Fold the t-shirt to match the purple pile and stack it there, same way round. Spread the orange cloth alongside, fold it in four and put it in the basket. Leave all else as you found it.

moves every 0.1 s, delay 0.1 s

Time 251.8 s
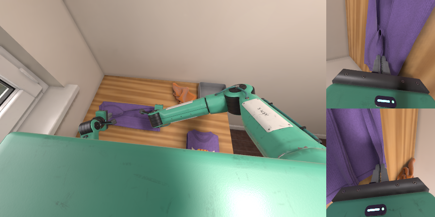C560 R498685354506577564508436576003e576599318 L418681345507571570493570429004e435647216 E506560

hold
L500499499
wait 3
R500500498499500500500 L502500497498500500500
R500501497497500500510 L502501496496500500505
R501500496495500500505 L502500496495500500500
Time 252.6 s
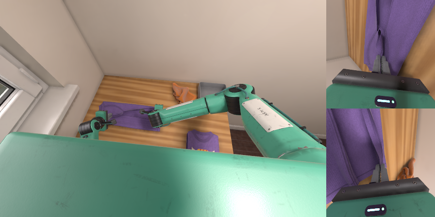C560 R498685354506578563508437577003e576599318 L418682345507573568493568427004e435647216 E506560

R501498497494500501505 L501498497494500500505
R500497497494500501500 L501498497494500501500
R500497497494500501506 L501498497494500501507
R501498497495500500500 L501497497494500501500
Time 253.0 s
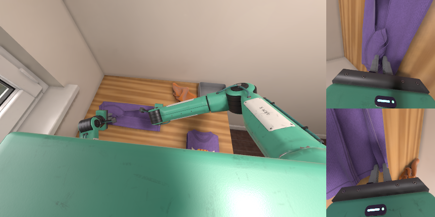C560 R498685353506583556508444582019e578598319 L418682344506579562492562422020e434648219 E506560

R501498497495500500507 L501497497494500501506e502502510
R500497497494500501500 L501497497495500500500
R501497497494500501500 L501497498494500500500
R501499496493500501500 L501499497492500501500
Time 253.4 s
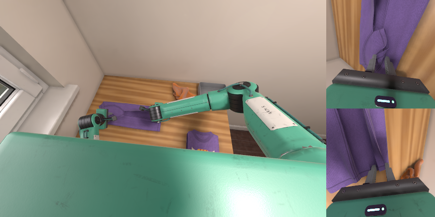C560 R498684352505587548509451587026e579597319 L418681343506584555492555417026e434649223 E506560

R500501496491500501500 L502501495491500501500
R500501497491500501500 L502501494490500501500
R500501496491500501500 L502501494490500501500
R501501496491500501500 L502501495490500501500
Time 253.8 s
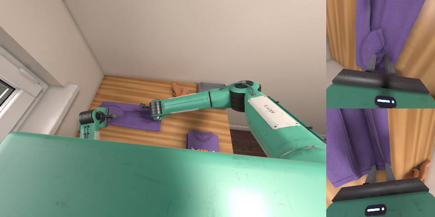C560 R498685351504593537509463592026e579596319 L419682341504591542491543410026e432650228 E506560

R501500496491500501500 L502501495490500501500
R500500495491500501500 L502501494490500501500e499502516
R500501495491500501500 L502500494490500501500e500502517
R500501496491500501500 L502500494490500501500
